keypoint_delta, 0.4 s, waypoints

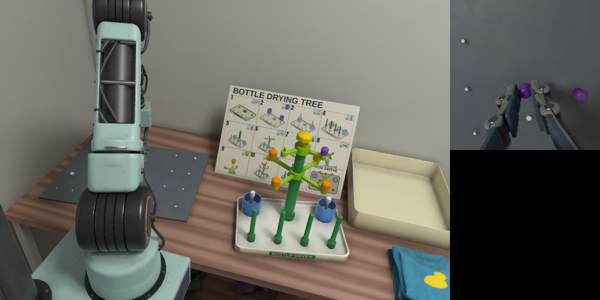R -242 670 915, 1 100 0, -99 1 -16, 17. Base. Camera 747, 3 57 82, 100 -5 0

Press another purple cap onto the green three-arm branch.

R624427467484500489517500505 B500500500
